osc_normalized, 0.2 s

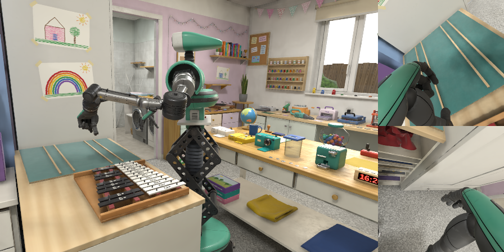R 316 -242 64, -24 -14 -96, 97 1 -24, 96, tips 15 -12 123, 21 106 124, 4 106 125, -13 107 122, -28 104 102. L 412 425 174, -4 -2 -100, -66 75 1, 32, tips 16 -15 109, 16 -79 109, 6 -44 74, -10 -40 66, -21 -40 59. Base. Camera -96 1436 442, 7 -98 -20, -100 -8 3

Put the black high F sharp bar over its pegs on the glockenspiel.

[0.000, 0.000, 0.000, 0.000, 0.000, 0.000, -1.00, 0.000, 0.000, 0.000, 0.000, 0.000, 0.000, 0.000, 0.000, 0.000, 0.000, 0.000, 0.000, 0.000, 0.000, 0.000, 0.060, -0.052, 0.000, 0.029, -0.033, -0.002, 0.34, 0.000, 0.000, 0.000, 0.000, 0.000, 0.000, 0.000, 0.000, 0.000, 0.000, 0.000, 0.000, 0.000, 0.000, 0.000, 0.000, 0.000, 0.000]
